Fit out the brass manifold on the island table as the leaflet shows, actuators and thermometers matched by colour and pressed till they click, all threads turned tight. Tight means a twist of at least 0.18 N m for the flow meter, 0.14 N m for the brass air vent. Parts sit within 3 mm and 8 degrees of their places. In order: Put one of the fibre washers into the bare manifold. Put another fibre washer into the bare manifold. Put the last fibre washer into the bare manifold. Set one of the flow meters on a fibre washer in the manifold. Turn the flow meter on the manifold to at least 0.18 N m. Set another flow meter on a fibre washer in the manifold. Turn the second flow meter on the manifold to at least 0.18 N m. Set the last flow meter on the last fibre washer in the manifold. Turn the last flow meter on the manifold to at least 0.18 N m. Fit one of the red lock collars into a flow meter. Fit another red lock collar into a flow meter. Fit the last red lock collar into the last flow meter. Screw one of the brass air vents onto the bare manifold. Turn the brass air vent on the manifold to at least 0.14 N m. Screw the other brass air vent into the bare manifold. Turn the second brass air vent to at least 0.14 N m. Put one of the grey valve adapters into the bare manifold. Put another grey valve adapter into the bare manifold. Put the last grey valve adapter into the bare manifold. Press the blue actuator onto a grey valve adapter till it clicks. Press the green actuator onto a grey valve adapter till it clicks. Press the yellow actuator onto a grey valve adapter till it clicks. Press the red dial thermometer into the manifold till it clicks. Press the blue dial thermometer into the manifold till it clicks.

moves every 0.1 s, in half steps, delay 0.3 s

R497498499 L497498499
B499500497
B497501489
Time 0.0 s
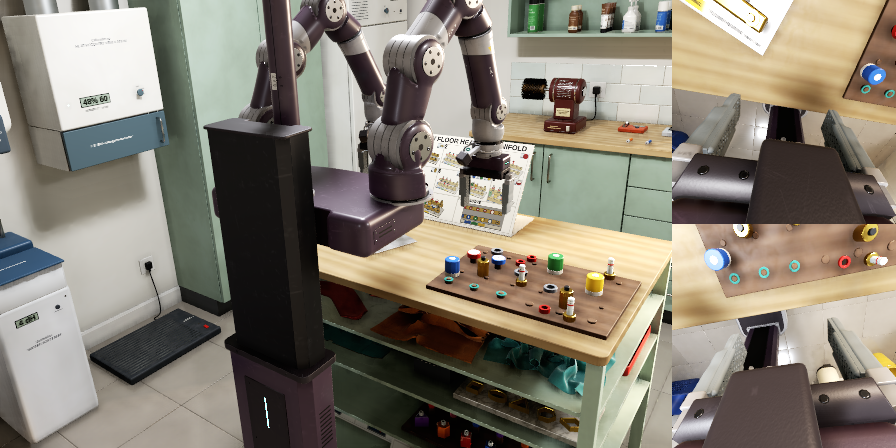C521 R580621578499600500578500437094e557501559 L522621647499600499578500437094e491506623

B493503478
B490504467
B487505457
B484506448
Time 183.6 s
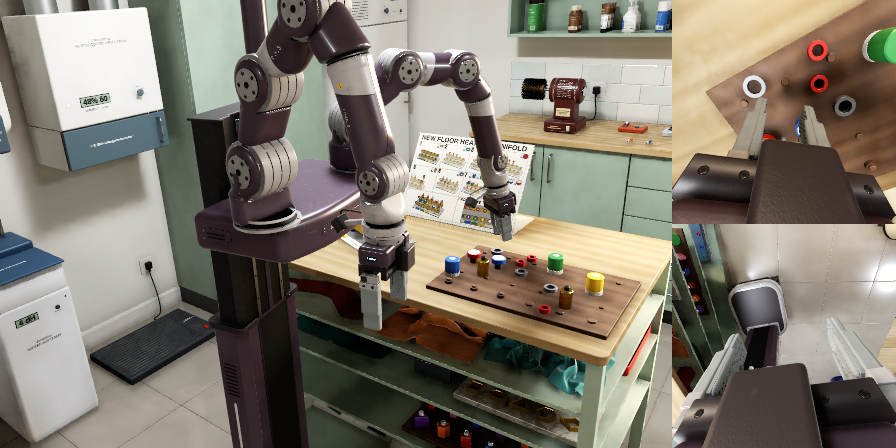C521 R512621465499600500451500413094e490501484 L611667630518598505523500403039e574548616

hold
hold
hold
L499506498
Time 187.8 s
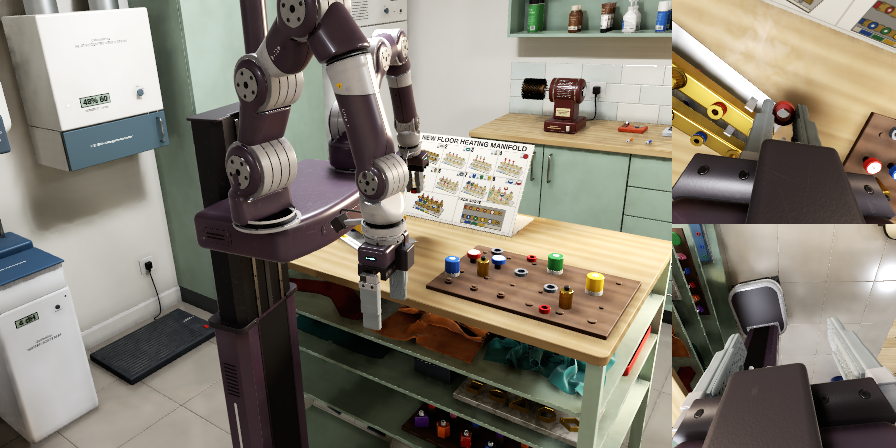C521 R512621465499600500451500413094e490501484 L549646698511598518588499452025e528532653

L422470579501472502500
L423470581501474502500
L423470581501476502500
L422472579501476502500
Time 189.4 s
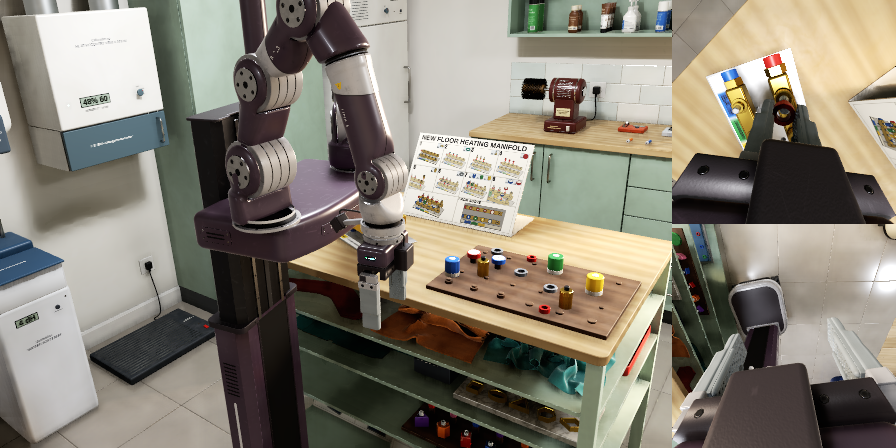C521 R512621465500600500451500413094e490501484 L505643746500598521600500500025e506558671

L502506499
L501504497
L501504497
L501504497
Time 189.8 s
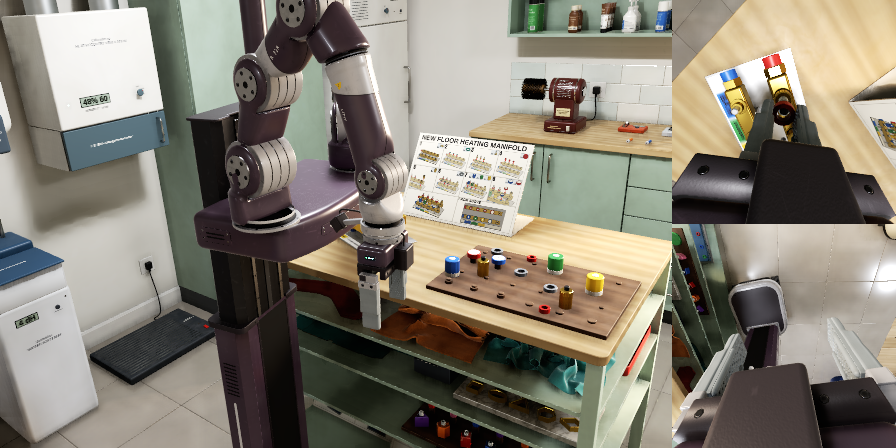C521 R512621465500600500451500413094e490501484 L506644746500598520600500500025e506559671

L501504497
L501506497
L501510497
L499514498
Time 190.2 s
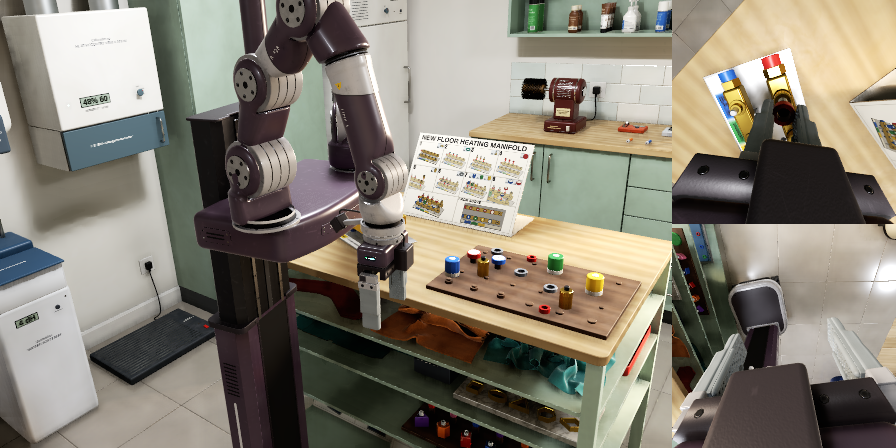C521 R512621465500600500451500413094e490501484 L506645746500598521600500500025e506560671

L499518498
L500510500
L499508498
L499508498
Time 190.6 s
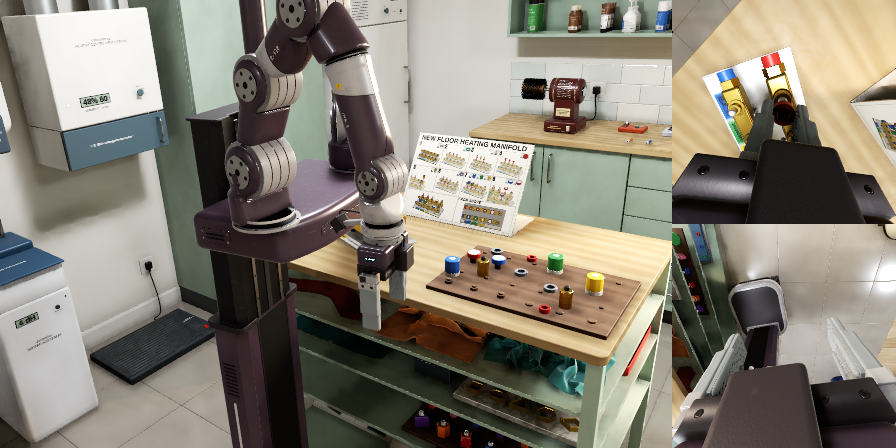C521 R512621465499600500451500413094e490501484 L506648746500598520600500500025e506562671

L500510500
L500510500
L499510498
L499508498
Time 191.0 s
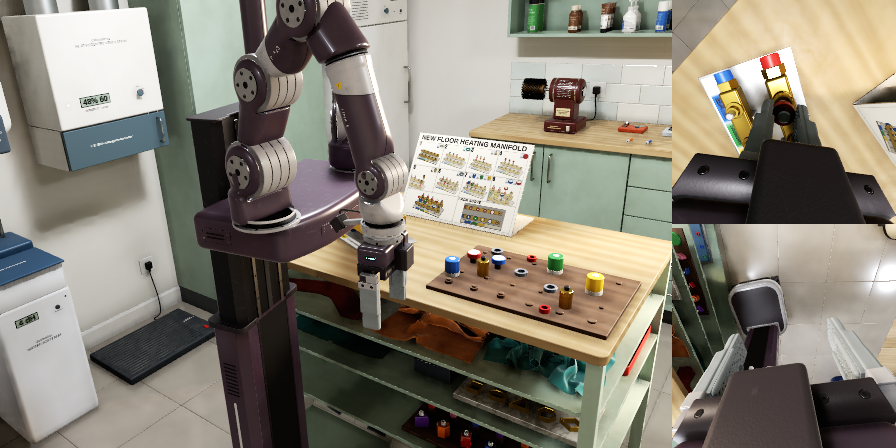C521 R512621465500600500451500413094e490501484 L506650746500598520600500500025e506564672

L500510500
L500508500
L500508500
L499510498
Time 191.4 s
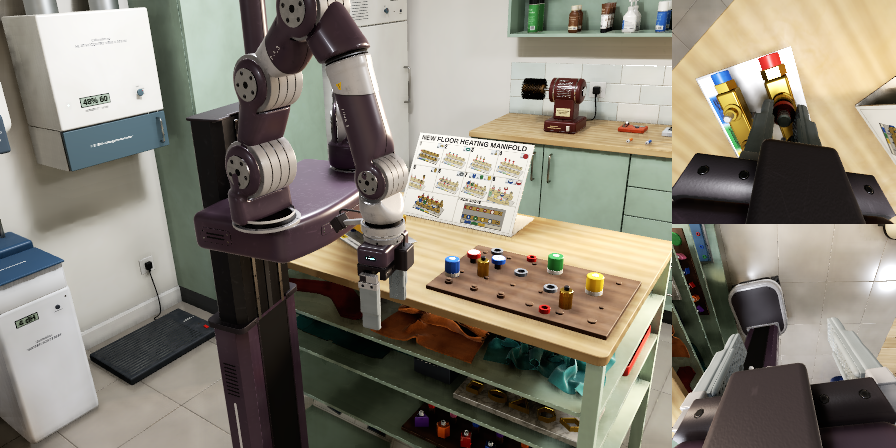C521 R512621465499600500451500413094e490501484 L506653746500598520600500500025e506567672

L499512498
L500512500
hold
hold
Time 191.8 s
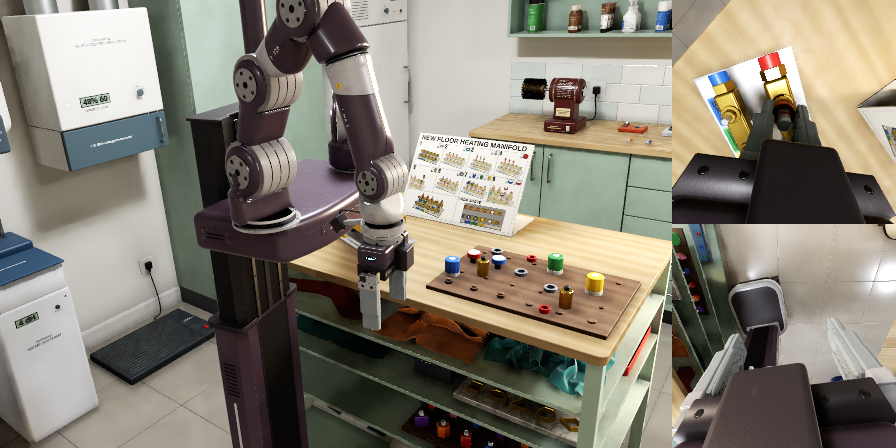C521 R512621465500600500451500413094e490501484 L506655746500598521600500500025e506569672

hold
L499500498500500500514
L499498498
L500496500
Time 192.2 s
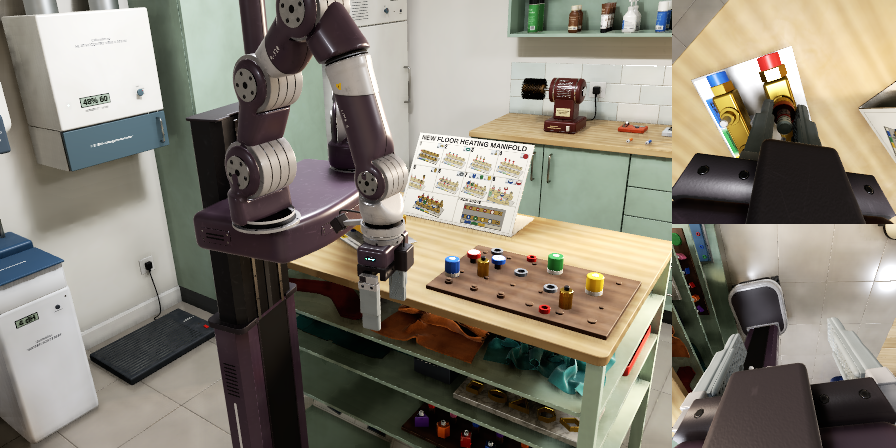C521 R512621465500600500451500413094e490501484 L506655746500598521600500500025e506570672

hold
hold
hold
hold
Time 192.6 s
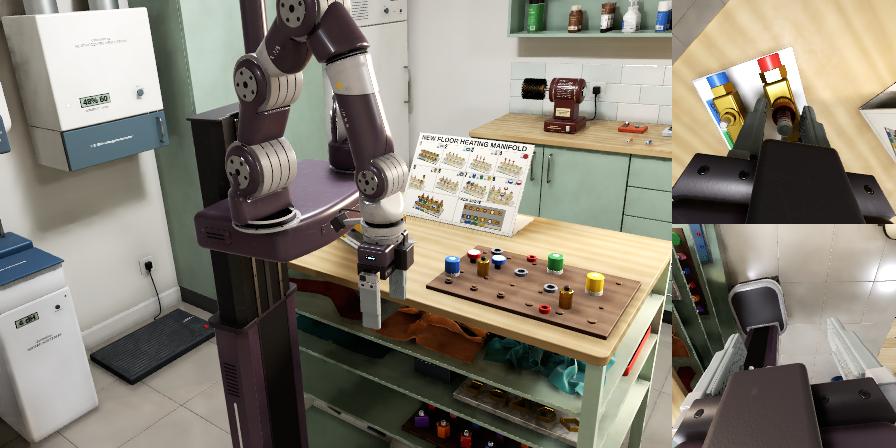C521 R512621465500600500452500413094e490501484 L506656746500598521600500501039e506569672

hold
hold
hold
L502496496
hold
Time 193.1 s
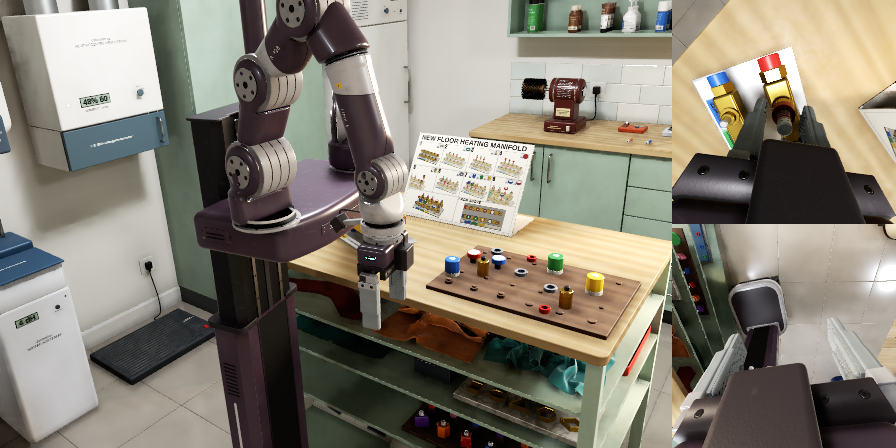C521 R512621465500600500451500413094e490501484 L506656746500598521600500500039e506569672

hold
hold
L501478497
L505454492
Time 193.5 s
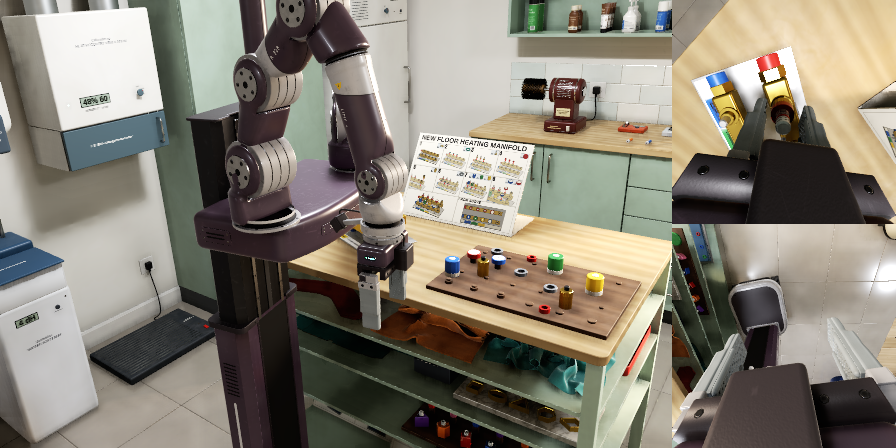C521 R512621465500600500451500413094e490501484 L506655746500598521600500501039e506569672

L523436476500502500500
L541432456
L559446440497502499500
L572466430496502500500
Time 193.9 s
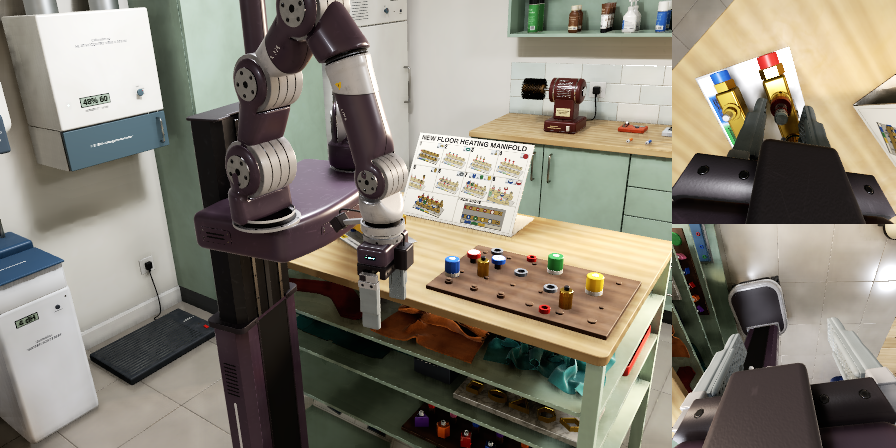C521 R511621465500600500451500413094e490501484 L508648744500598521600500500039e507559671

L576482425496502500500
L577492424496502500500
L577500424496504500500
L577502424496504498500
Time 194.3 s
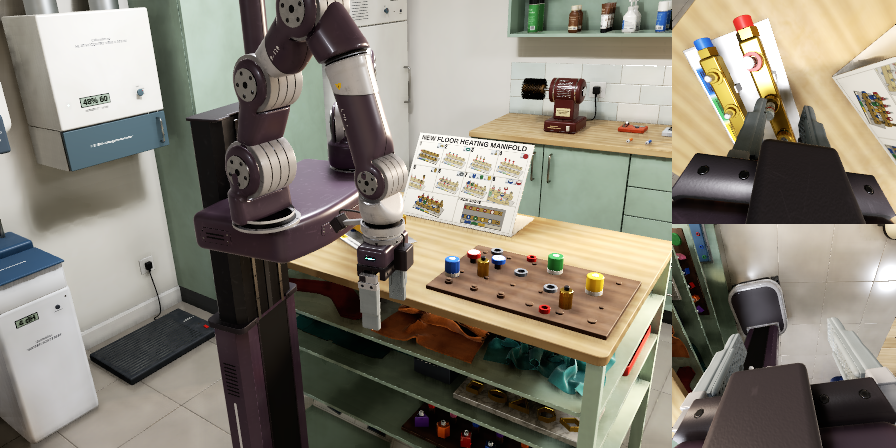C521 R512621465499600500451500413094e490501484 L522639731500598520600500499039e515541664

L577506424496504498500
L577508424496502500500
L577512424496502500500
L577516424494504499500
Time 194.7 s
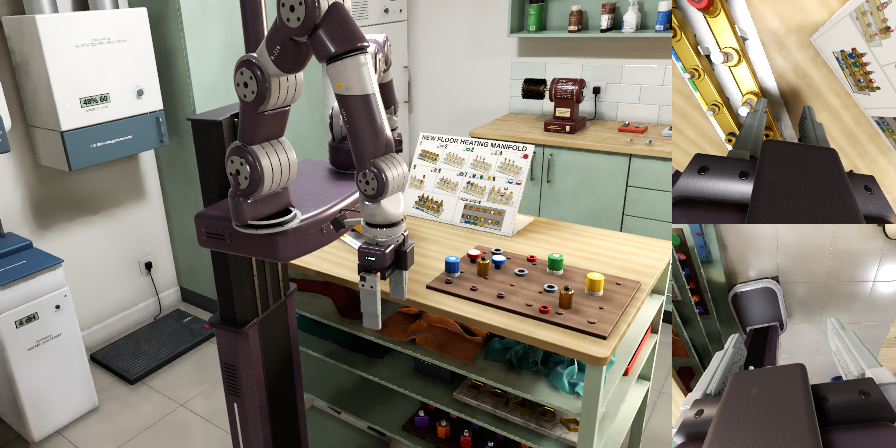C521 R512621465499600500451500413094e490501484 L541640713501598518600500496039e525534657

L576518425
L575520423494504499500
L576520425
L576522425497504499500
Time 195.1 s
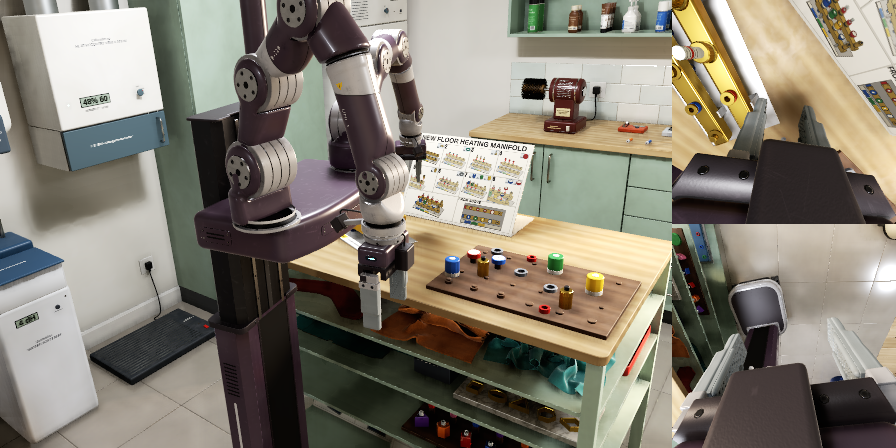C521 R512621465499600500451500413094e490501484 L555643699501599516600500494039e535532651

L576524425497504499500
L574526426494504499500
L574526426
L574524426496502498500
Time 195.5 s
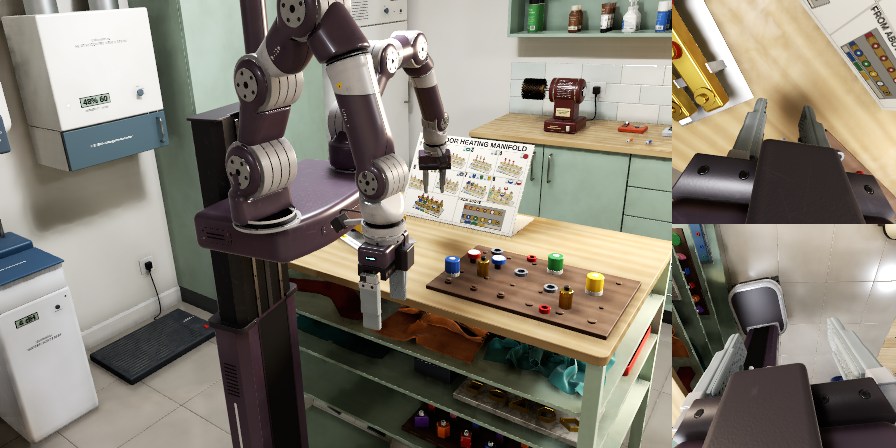C521 R512621465499600500451500413094e490501484 L571648683501599514600501492039e546534644

L574524426496504498500
L574524426497504499500
L574524426497504499500
L576524425496504498500
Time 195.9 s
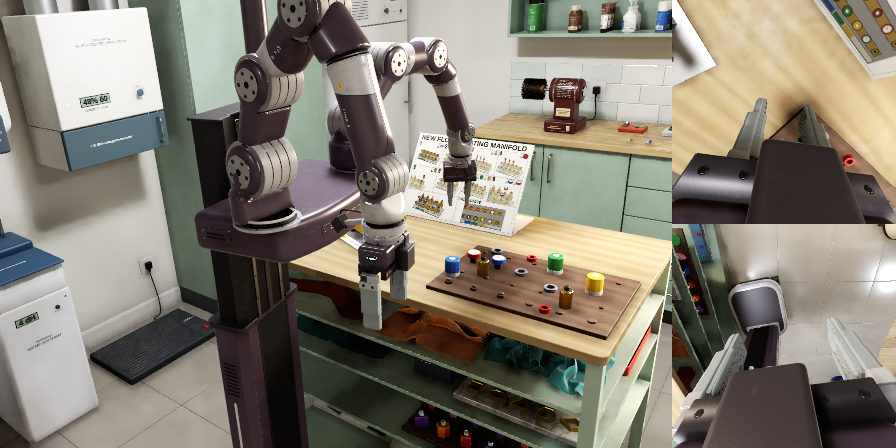C521 R512621465499600500451500413094e490501484 L589655666501599511599500489039e557539636

L574524426496502498500
L571524425496502498500
L574524426496502498500
L574526426497504499500
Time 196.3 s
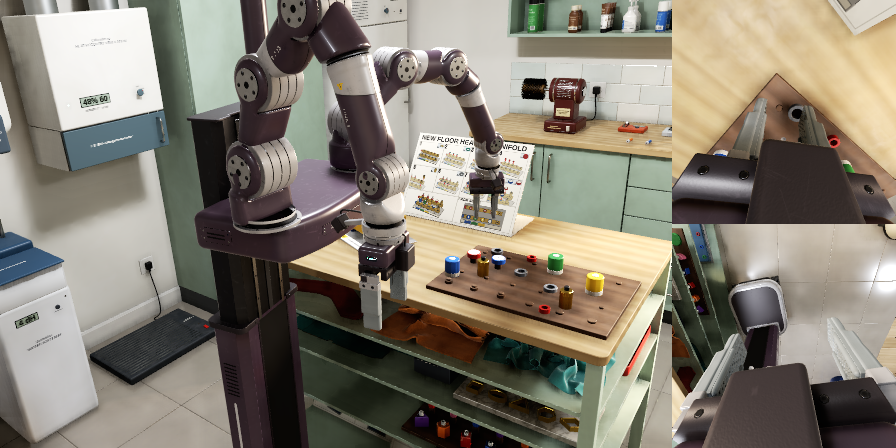C521 R512621465499600500451500413094e490501484 L605660650501600510599501487039e567546627

L571528428
L566532431497502499500
L550532448
L531528467
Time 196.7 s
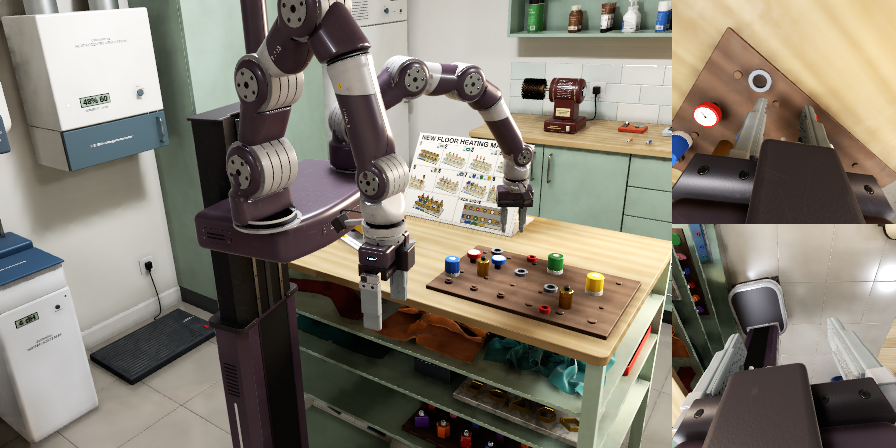C521 R512621465499600500451500413094e490501484 L619665637500600508599501485039e576555617

L514516484
hold
L499498498
L499498498499500498500
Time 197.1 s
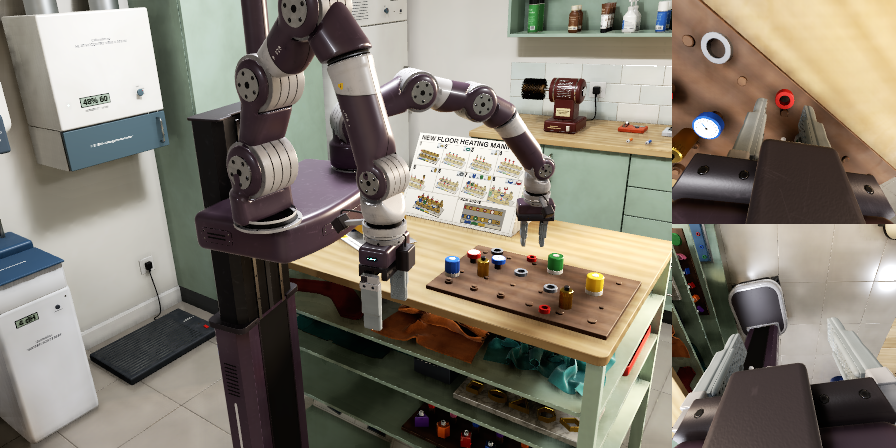C521 R512621465499600500451500413094e490501484 L627671629500600507599501485039e580564612

L499498498
hold
hold
hold
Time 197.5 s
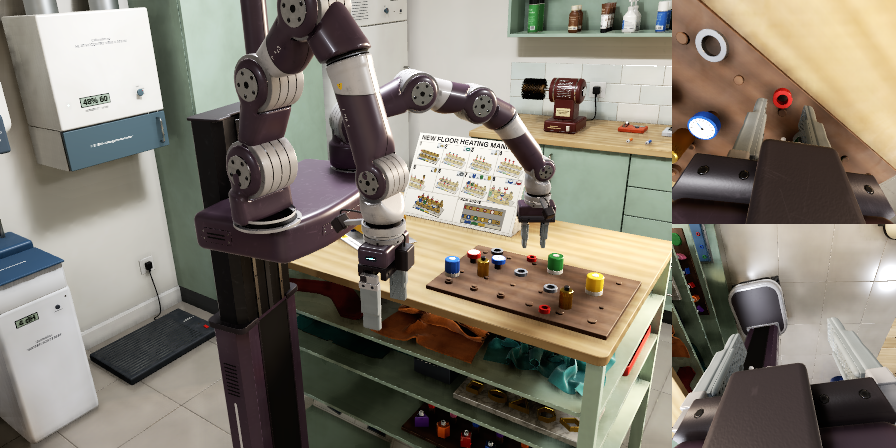C521 R512621465499600500451500413094e490501484 L627672629501600507599500485039e580565612

L496496500
L495496503
hold
L497498499
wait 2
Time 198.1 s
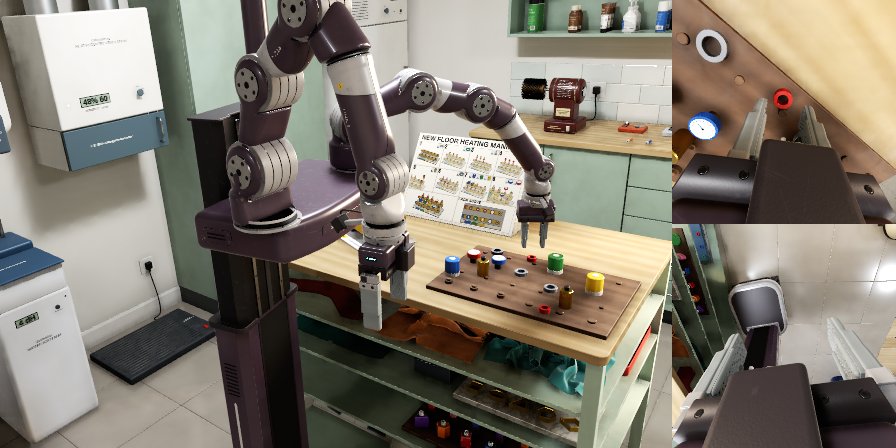C521 R512621465499600500451500413094e490501484 L627671630501600507599500485039e579564613

L497508499
L497518499
L496528498
L499530498
L497530499
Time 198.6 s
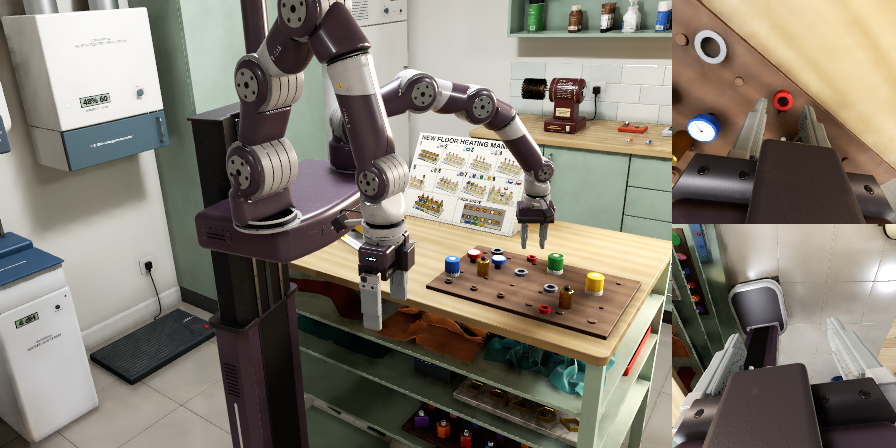C521 R512621465499600500451500413094e490501484 L627674629501600507599500485039e580566613

L497524499
L497516499
L499508498
hold
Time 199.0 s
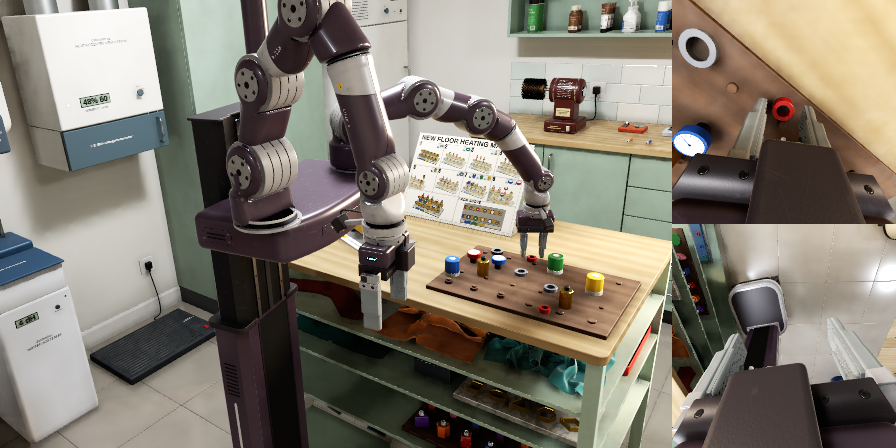C521 R512621465499600500451500413094e490501484 L627680629501600507599500485039e580573613

L497498499
L497498499500500500462
hold
hold
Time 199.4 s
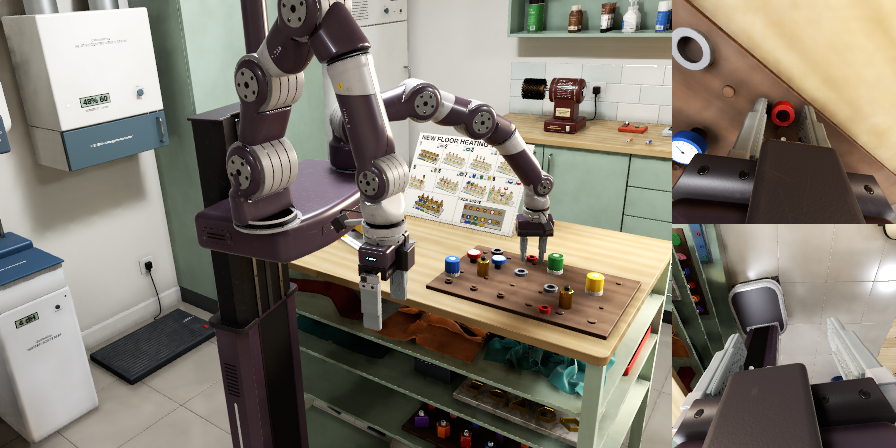C521 R512621465499600500451500413094e490501484 L627682629501600507599500485039e580574613

L497496499
hold
hold
hold
L496476500
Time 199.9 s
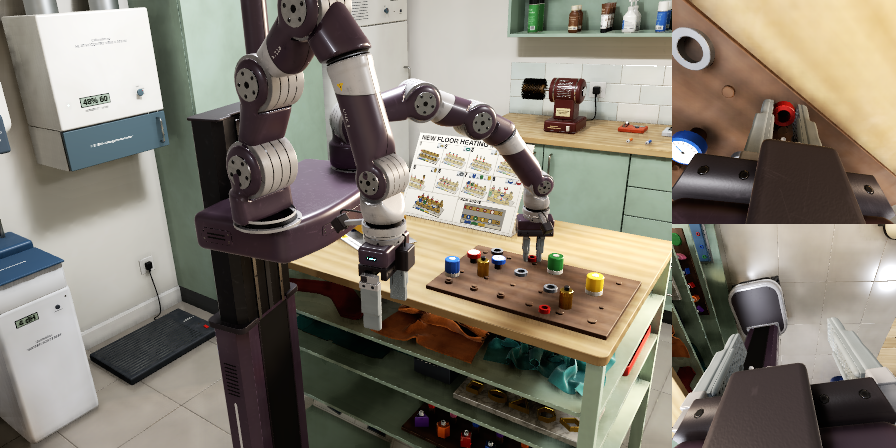C521 R512621465499600500451500413094e490501484 L627682629501600507599500485025e580574613

L492450505
L473432521
L452426539
L433434556500498500500
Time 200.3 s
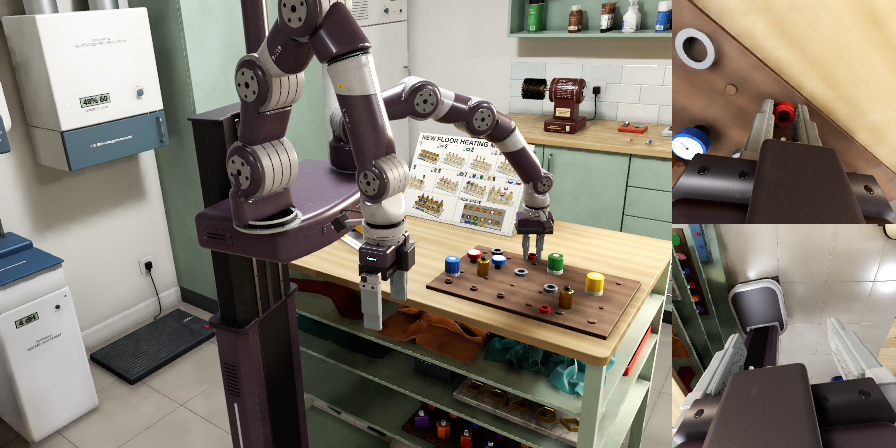C521 R512621465499600500451500413094e490501484 L627677630501600507599500485025e580569613

L422450567
L418464572499498503500
L416472573
L416474573501498502500
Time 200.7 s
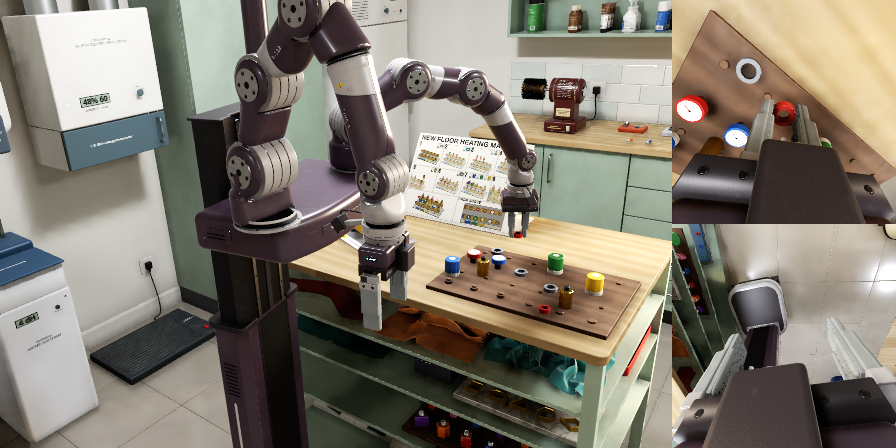C521 R512621465499600500451500413094e490501484 L614664641502600507599499485025e573552620

L413474573501498502500
L414474574501496502500
L414474574
L413474573501498502500
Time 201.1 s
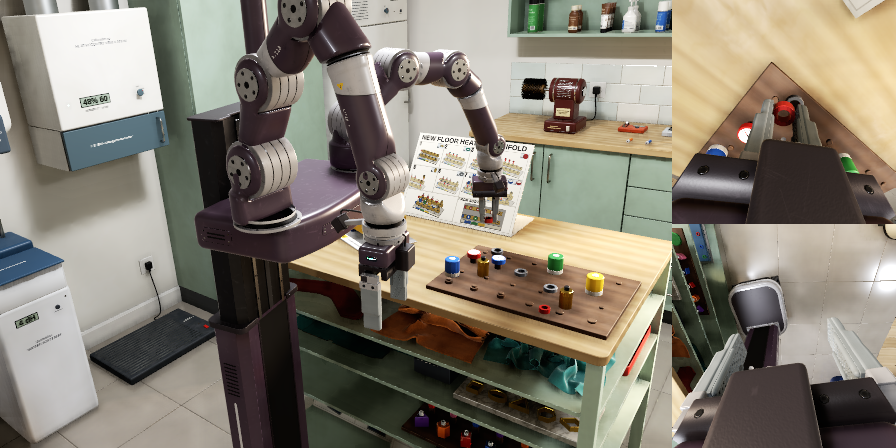C521 R512621465499600500451500413094e490501484 L597658656502600506599499487025e563543631

L413474573501498502500
L414474574501496502500
L414474574
L414474574501498502500
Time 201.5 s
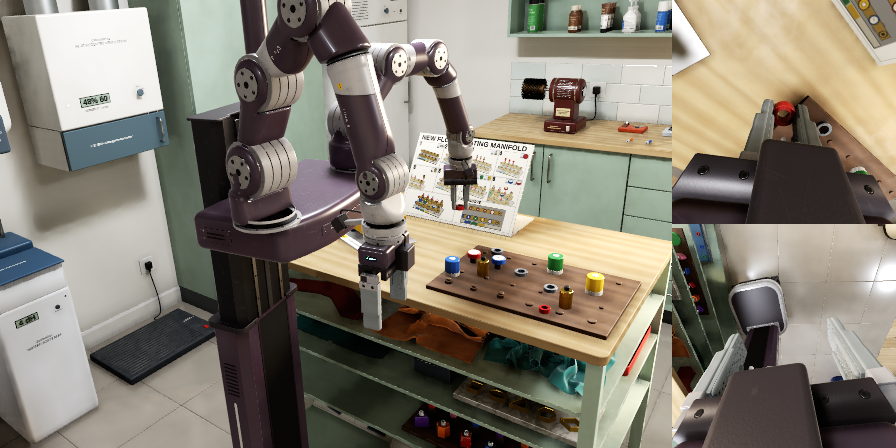C521 R512621465499600500451500413094e490501484 L579653672502600506599499488025e552537641

L413474573501498502500
L415474572501498502500
L413474573501498502500
L413474573501496502500
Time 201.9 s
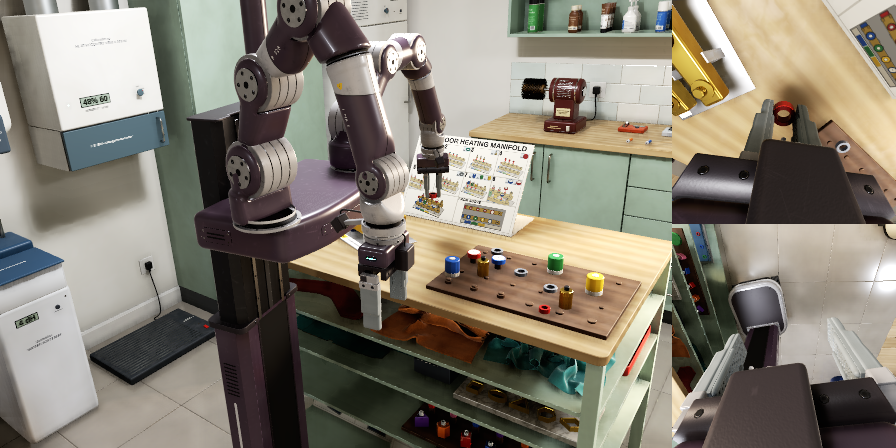C521 R512621465499600500451500413094e490501484 L562648688502600506600499490025e540534649

L415474572
L416474573
L414474574501498502500
L413476573
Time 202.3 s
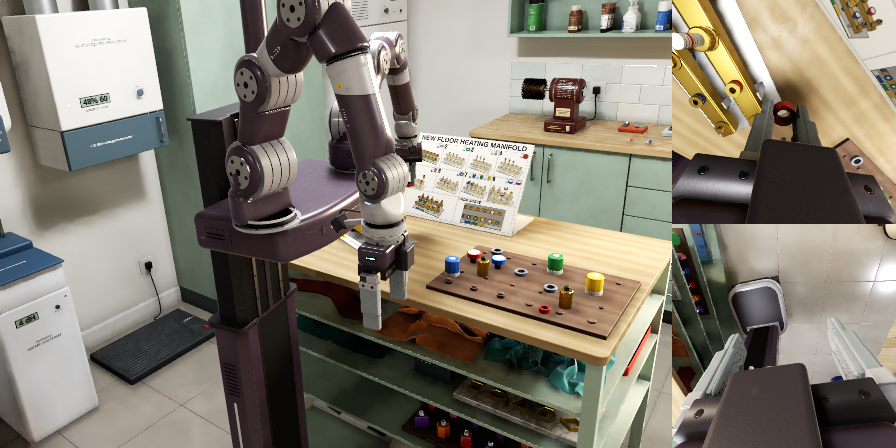C521 R512621465499600500451500413094e490501484 L542642705502600506600499492025e528534656

L415478572501498502500
L417486571503498501500
L422500567503498501500
L443518549
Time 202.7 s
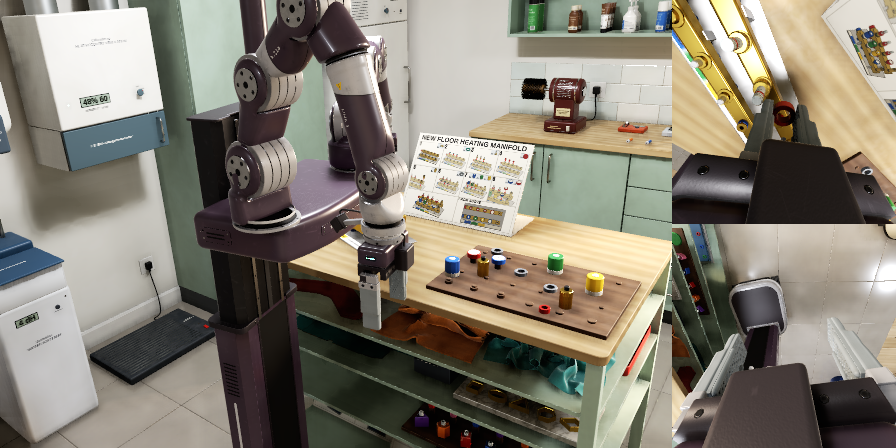C521 R512621465500600501451500413094e490501484 L524638721501600506600499493025e517538662

L469532526
L486522508
L496508500
hold
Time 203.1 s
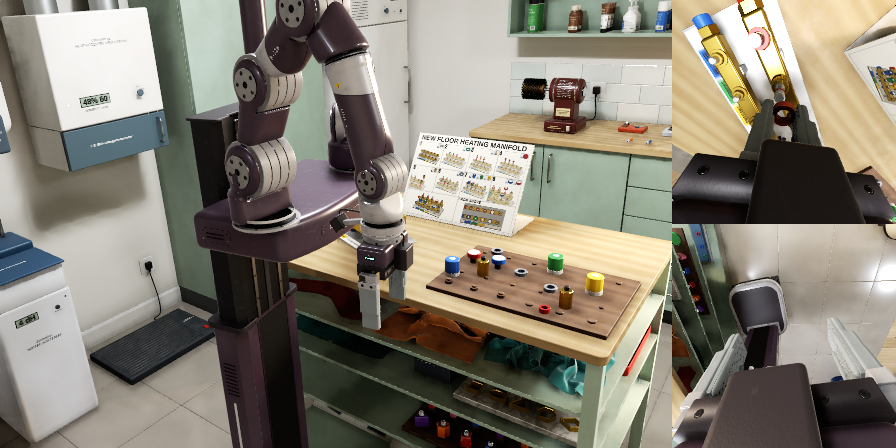C521 R511621465500600500451500413094e490501484 L514642730501600506600499494025e510548667

L501498497
hold
hold
hold
